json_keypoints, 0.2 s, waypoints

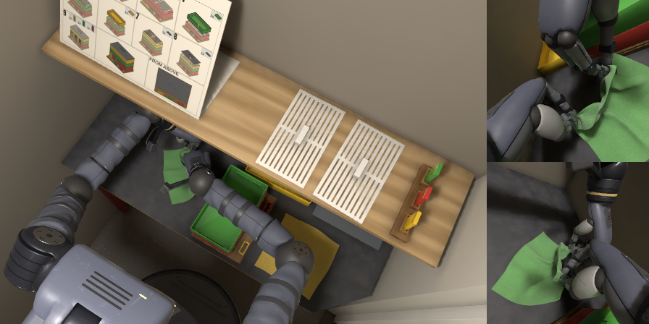R 480 163 820, 0 0 -100, 69 72 0, 0, tips 17 43 122, 20 57 125, 3 45 124, -12 47 122, -28 49 109. L 563 224 784, 0 -3 -100, -38 92 -3, 0, tips 16 -34 124, 21 -49 125, 4 -46 125, -13 -47 122, -27 -49 109. Base. Camera 160 -166 2115, 31 16 -94, 51 -86 3
{"right": {"points": [480.0, 162.8, 940.1, 472.9, 155.4, 820.2, 486.8, 169.8, 820.1], "thumb": [17.0, 43.3, 121.9], "index": [20.3, 57.1, 124.8], "middle": [3.1, 45.0, 124.3], "ring": [-12.3, 46.8, 121.9], "little": [-27.7, 49.3, 109.3]}, "left": {"points": [562.3, 227.0, 903.7, 558.8, 233.0, 783.5, 566.5, 214.5, 784.0], "thumb": [15.7, -34.1, 123.7], "index": [20.6, -49.1, 125.2], "middle": [3.9, -46.0, 125.0], "ring": [-12.6, -47.3, 121.8], "little": [-27.5, -49.0, 108.7]}, "base": [0.0, 0.0, 0.000]}

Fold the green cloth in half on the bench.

{"right": {"points": [482.1, 159.9, 929.0, 475.0, 152.5, 809.0, 488.9, 166.9, 808.9], "thumb": [17.0, 54.7, 117.2], "index": [20.0, 47.9, 121.4], "middle": [4.2, 41.2, 122.1], "little": [-27.5, 49.7, 109.2]}, "left": {"points": [565.4, 219.4, 893.5, 561.7, 228.4, 773.5, 569.9, 210.2, 773.6], "thumb": [16.0, -41.8, 121.6], "index": [20.1, -43.7, 123.1], "middle": [4.2, -44.9, 123.9], "ring": [-12.6, -47.9, 121.7], "little": [-27.5, -49.1, 108.7]}}
